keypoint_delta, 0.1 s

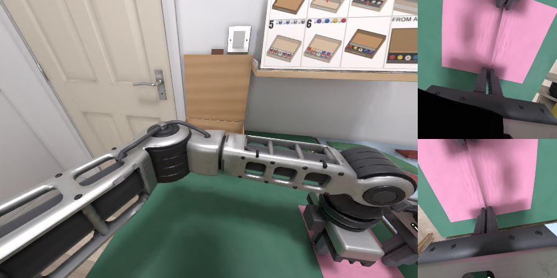R 361 352 105, 0 100 0, 17 0 99, 2. L 238 351 127, 12 99 -2, -18 0 -98, 7. Base. Head 3 33. Camera 365, 0 55 84, 100 0 0

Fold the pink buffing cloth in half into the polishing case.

R500498500498501497500501505 L499499501502501504500501496 B500500500
